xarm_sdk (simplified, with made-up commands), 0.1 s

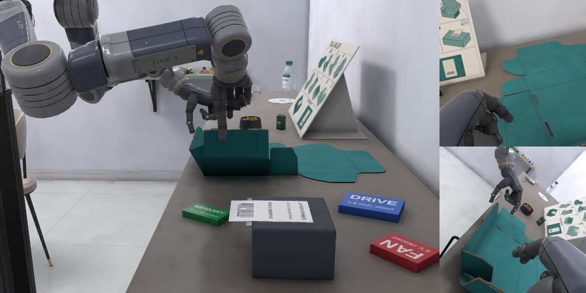R 519 -178 137, 0 18 -98, -2 98 18, 96, tips 15 -12 123, 24 106 124, 6 106 125, -10 40 66, -22 39 60. L 447 159 54, 17 -44 -88, -98 -17 -11, 49, tips 15 -3 124, 15 -90 126, 6 -43 74, -10 -40 66, -21 -39 60. Base. Camera 591 -1119 342, -8 96 -26, 100 8 -1
right.set_servo_cartesian([518.7, -177.9, 136.6, 169.8, 0.0, -178.6])
right.set_gripper_position(850)
right.move_thumb(14.7, -11.9, 122.9)
right.move_index(23.5, 106.1, 124.2)
right.move_middle(5.9, 106.2, 125.3)
right.move_ring(-10.1, 40.1, 65.8)
right.move_little(-21.6, 38.6, 59.9)
left.set_servo_cartesian([446.5, 158.9, 54.1, -173.0, -27.6, -83.6])
left.set_gripper_position(430)
left.move_thumb(15.0, -3.1, 124.4)
left.move_index(15.5, -90.0, 125.5)
left.move_middle(6.0, -43.3, 74.2)
left.move_ring(-9.8, -39.8, 65.9)
left.move_little(-21.1, -39.0, 59.7)
base.move(0.0, 0.0, 0.0)

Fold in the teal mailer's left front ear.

right.set_servo_cartesian([518.5, -168.7, 152.1, 169.8, 0.0, -178.6])
right.move_thumb(14.9, -11.7, 123.2)
right.move_index(23.4, 106.1, 124.3)
right.move_middle(6.6, 106.1, 125.8)
right.move_ring(-10.2, 40.0, 65.8)
right.move_little(-21.3, 38.6, 59.9)
left.set_servo_cartesian([446.5, 159.0, 54.2, -173.1, -27.7, -83.5])
left.move_thumb(15.1, -3.1, 124.4)
left.move_index(15.5, -90.2, 125.5)
left.move_middle(6.0, -43.4, 75.1)
left.move_ring(-9.8, -39.9, 65.9)
left.move_little(-20.9, -38.9, 59.7)
base.move(0.1, -0.1, 0.0)
